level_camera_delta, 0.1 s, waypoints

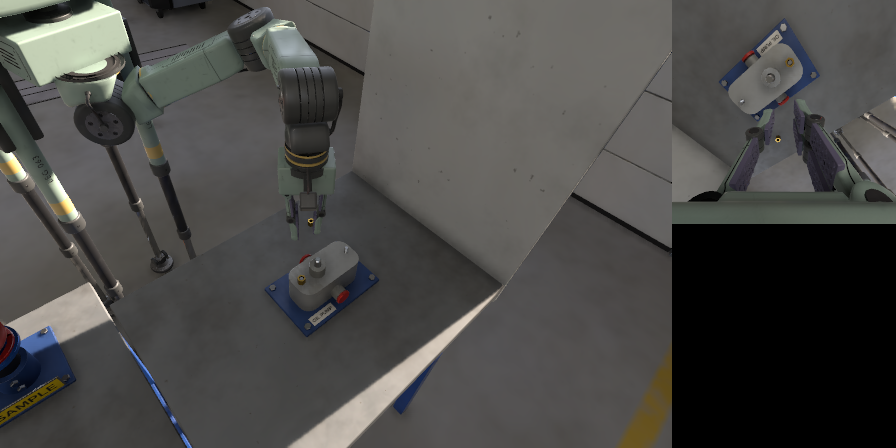R -17 510 457, 0 100 0, -100 0 -8, 24. Base. Camera 1501, 5 74 67, 100 -7 0

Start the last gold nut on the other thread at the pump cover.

R502516537500449500500 B500500500
